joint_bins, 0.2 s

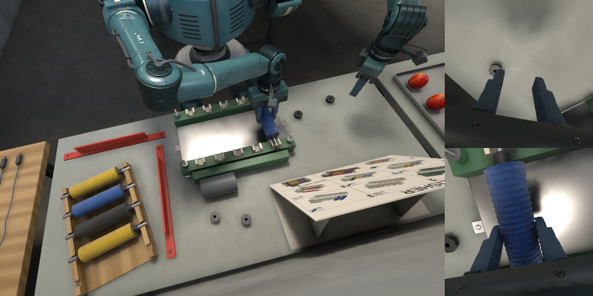R joints 91 -10 -105 102 -102 79 -66, 301 119 892, 18 0 -98, 0 -100 0, 42. L joints 106 93 -105 124 89 -91 71, 320 401 966, 0 0 -100, 64 -77 0, 38. Torso joints 401. Base. Camera 690 -85 1491, -46 5 -89, 23 97 -7

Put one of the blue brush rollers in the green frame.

126 128 125 127 126 126 128 72 128 128 128 128 128 128 128 88 128 128 128 128
